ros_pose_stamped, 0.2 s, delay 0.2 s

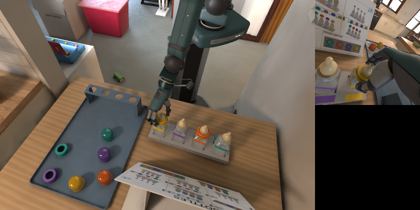R 385 -433 131, 22 6 -97, 30 -95 1, 58, tips 15 11 124, 21 84 125, 4 83 125. Base. Camera 773 -640 812, -54 26 -80, 42 91 2
pose: {position: {x: 0.3849, y: -0.4327, z: 0.1314}, orientation: {x: -0.982, y: -0.153, z: -0.114, w: 0.012}}
gripper: {position: 0.0580}
thumb: {thumb_x: 0.0150, thumb_y: 0.0105, thumb_z: 0.1245}
index: {index_x: 0.0208, index_y: 0.0836, index_z: 0.1252}
middle: {middle_x: 0.0040, middle_y: 0.0834, middle_z: 0.1253}
base: {forward: 0.0000, left: 0.0000, turn_left: 0.000}

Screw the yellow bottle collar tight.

pose: {position: {x: 0.3865, y: -0.4304, z: 0.1323}, orientation: {x: -0.857, y: -0.491, z: 0.137, w: -0.083}}
gripper: {position: 0.0576}
thumb: {thumb_x: 0.0151, thumb_y: 0.0103, thumb_z: 0.1245}
middle: {middle_x: 0.0040, middle_y: 0.0833, middle_z: 0.1253}
base: {forward: 0.0002, left: 0.0000, turn_left: 0.000}
